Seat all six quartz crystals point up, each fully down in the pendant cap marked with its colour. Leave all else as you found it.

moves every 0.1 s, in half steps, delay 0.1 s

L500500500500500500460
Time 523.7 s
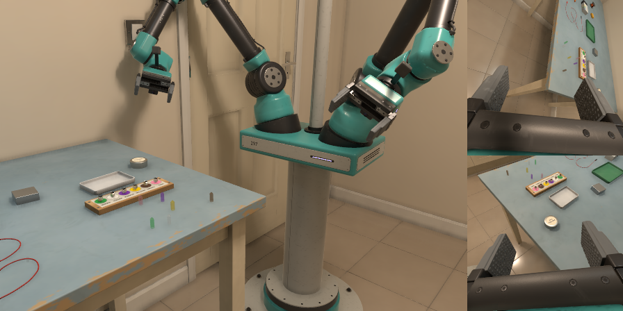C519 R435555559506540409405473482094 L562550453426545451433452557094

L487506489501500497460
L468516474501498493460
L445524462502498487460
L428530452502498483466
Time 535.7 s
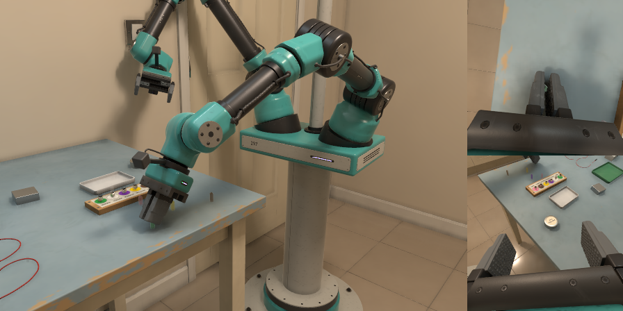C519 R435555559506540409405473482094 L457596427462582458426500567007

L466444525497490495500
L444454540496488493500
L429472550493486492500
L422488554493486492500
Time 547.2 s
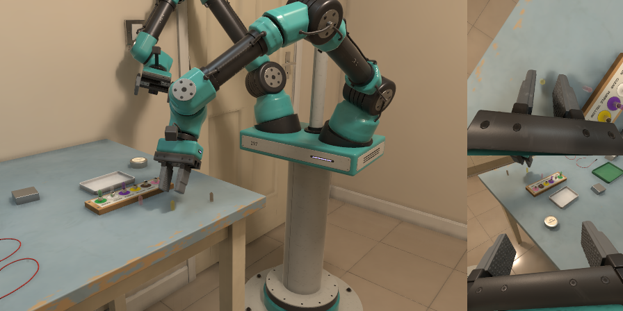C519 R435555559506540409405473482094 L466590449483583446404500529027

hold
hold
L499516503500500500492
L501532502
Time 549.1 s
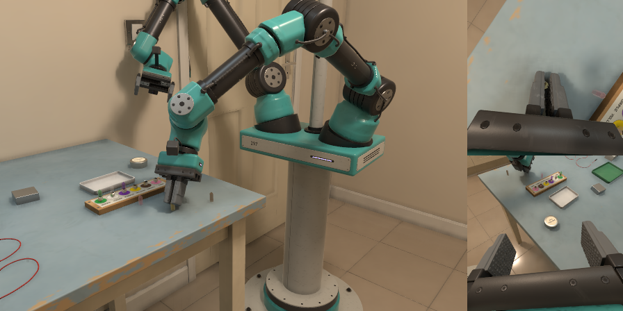C519 R435555559506540409405473482094 L466597449484583446404500529007

L466438525498496492500
L444450544497496490500
L427468558497496490500
L422488561497494490500
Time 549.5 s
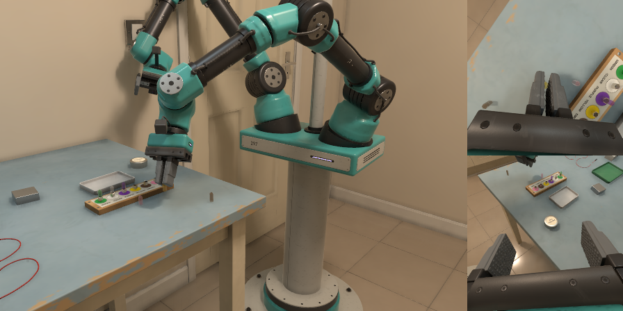C519 R435555559506540409405473482094 L459586454489583445404505527007

L424506562497494490500
L430516556497496490500
L450526539498496492500
L475528521
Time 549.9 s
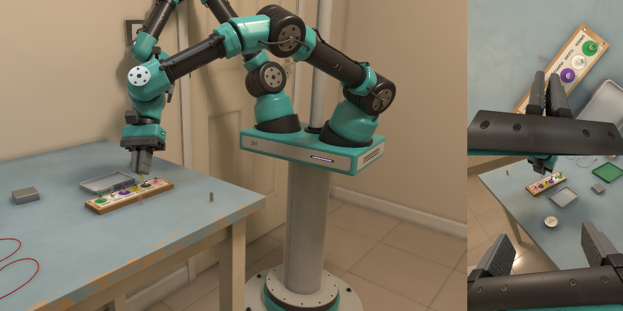C519 R435555559506540409405473482094 L441587469499582443404514522007

L490520508499500498500
hold
hold
hold
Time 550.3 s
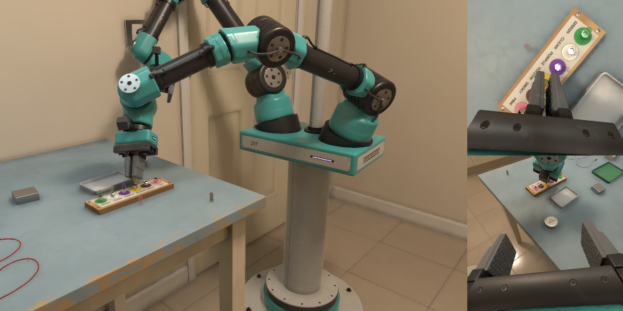C519 R435555559506540409405473482094 L439590470500582442404516522007

hold
L500504500
L500510500
L499510498
L497504499
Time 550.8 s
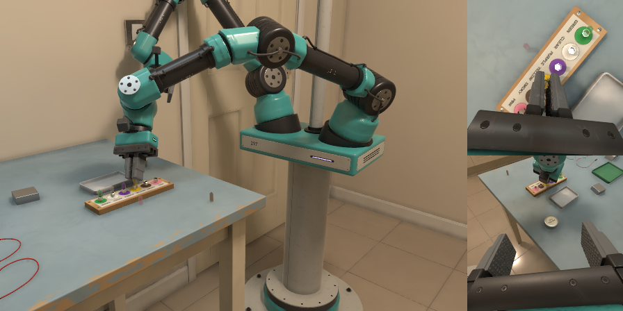C519 R435555559506540409405473482094 L439591470500582442404516522007

L498506501
L496508502
L498510501503500510500
L502510499506500519500
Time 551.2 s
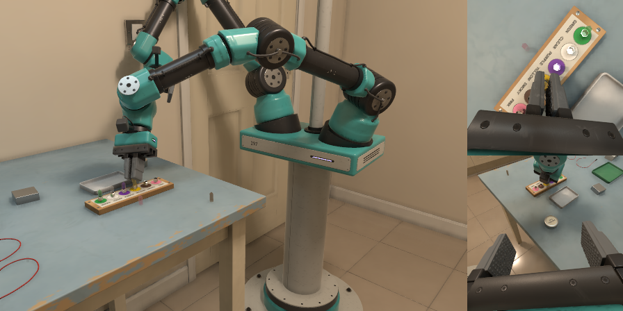C519 R435555559506540409405473482094 L439592470500582442404515521007

L504508498505500522500
L504508500504500516500
L502504499503500510500
hold
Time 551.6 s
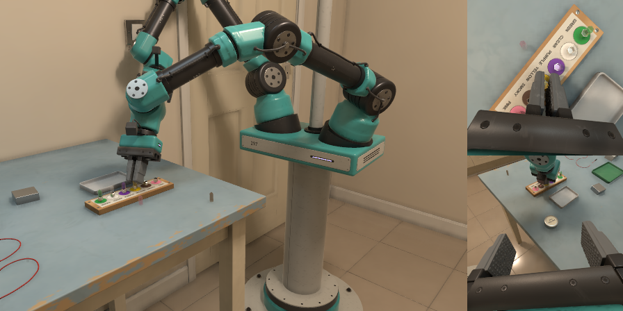C519 R435555559506540409405473482094 L439593470488583445402501522007

hold
L500504500500500500510
L500504500500500500509
hold
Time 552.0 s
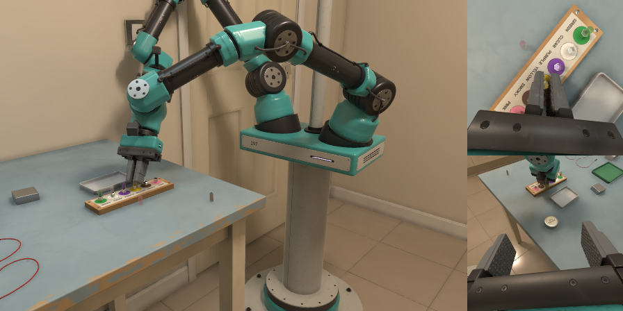C519 R435555559506540409405473482094 L439593470488583445402500522013

hold
L500490500
L502466499
L514452497500506500511
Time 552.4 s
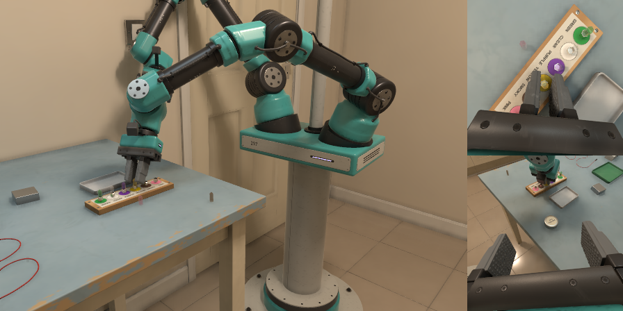C519 R435555559506540409405473482094 L439592470488583445402500522016

L544458489500514500500
L571472484502520499500
L585486481502524499500
L590496481502524499500
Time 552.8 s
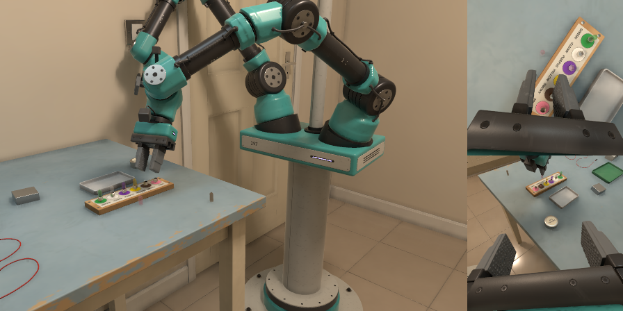C519 R435555559506540409405473482094 L450584468482583448406500533027

L590500481502524499500
L592500481502524499500
L592500481502524499500
L591504482502524499500
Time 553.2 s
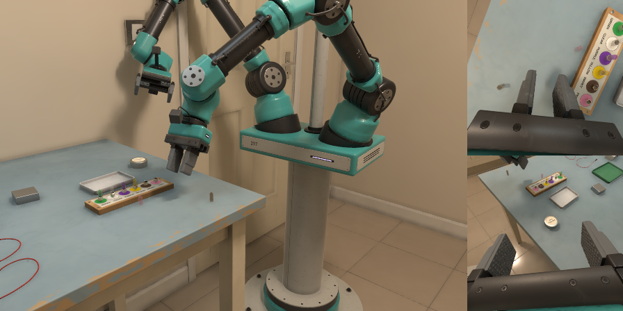C519 R435555559506540409405473482094 L473584463472584453414500552027

L580514484502522499500
L568524486502518499500
L536534492502512499500
L511532499
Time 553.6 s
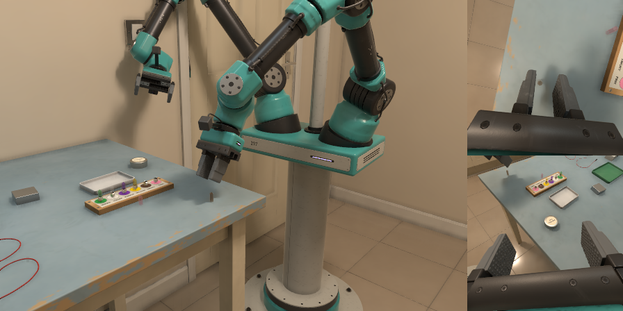C519 R435555559506540409405473482094 L486589460466584458422500563027

L500518500
hold
hold
L500500500
L501504502500504500492
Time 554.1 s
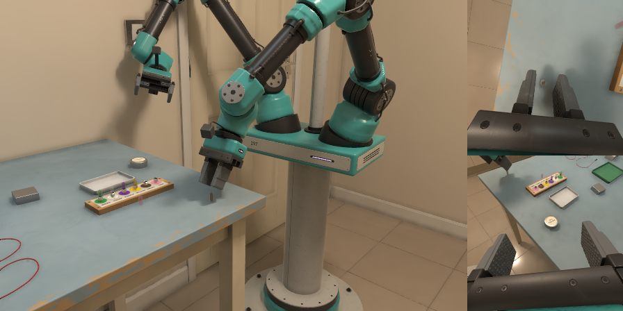C519 R435555559506540409405473482094 L486591460466584458422500563027

L501518502500510500500
L499528503500512500500
L499532503500508500500
L499526503500504500500
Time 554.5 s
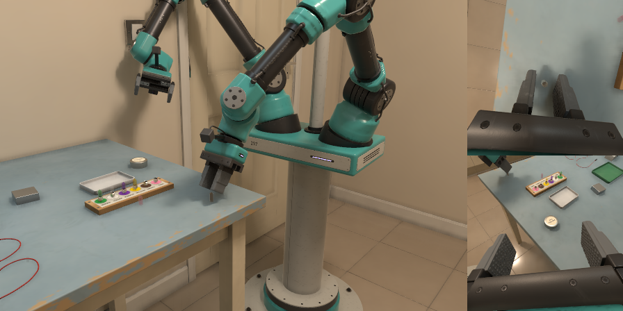C519 R435555559506540409405473482094 L487594460464584460426500567027

L501514502
hold
hold
L500500500500500500481
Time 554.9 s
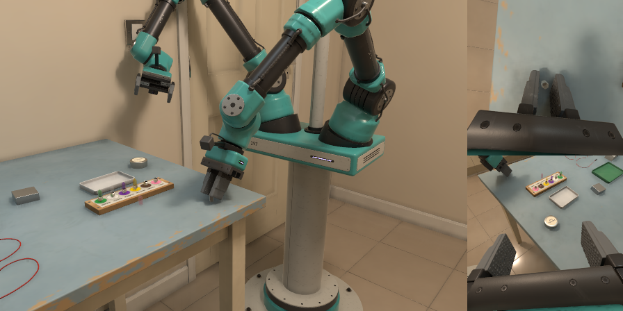C519 R435555559506540409405473482094 L487598461463584461427500569019

hold
hold
hold
hold
